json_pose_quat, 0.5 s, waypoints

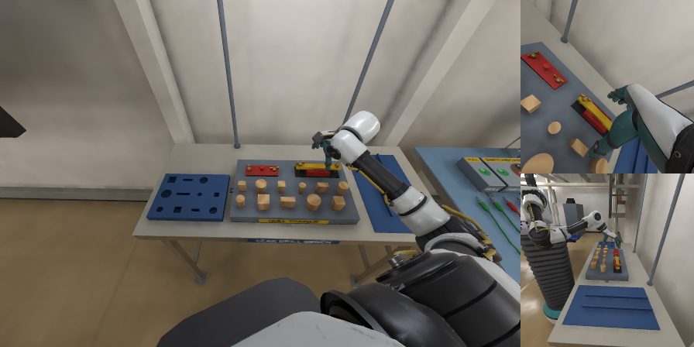R 457 -442 170, 0 -1 -100, 98 -20 0, 96, tips 15 -13 123, 21 105 124, 4 106 125, -12 106 122, -28 103 103. Base. Head -23 49. Camera 63 -36 672, 61 -25 -75, -39 -92 0
{"arm": {"position": [0.457, -0.442, 0.170], "rotation": [0.003, 0.775, 0.632, -0.001], "gripper": 0.096, "thumb": [0.015, -0.013, 0.123], "index": [0.021, 0.105, 0.124], "middle": [0.004, 0.106, 0.125], "ring": [-0.012, 0.106, 0.122], "little": [-0.028, 0.103, 0.103]}, "base": [0.000, 0.000, 0.000], "head": [-0.398, 0.850]}

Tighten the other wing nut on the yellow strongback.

{"done": true}
